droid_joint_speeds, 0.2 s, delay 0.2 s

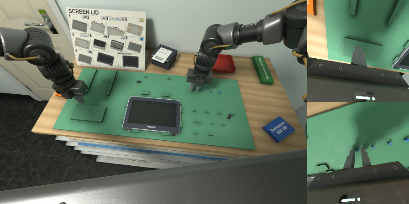R joints 95 29 -126 90 -57 4 -16, 547 -278 34, 0 0 -100, -23 -97 0, 20. L joints 103 32 -127 103 -58 4 -35, 512 273 84, 0 0 -100, -23 -97 0, 0. Torso joints 809. Base. Head -7 58. Camera 119 -9 631, 53 -7 -85, -13 -99 0

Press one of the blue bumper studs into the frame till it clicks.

[0.00, 0.00, 0.00, 0.01, 0.00, 0.00, 0.00, 1.00, 0.00, 0.00, 0.00, 0.01, 0.00, 0.00, 0.00, 1.00, 0.000, 0.000, 0.000, 0.00, 0.00, 0.00]
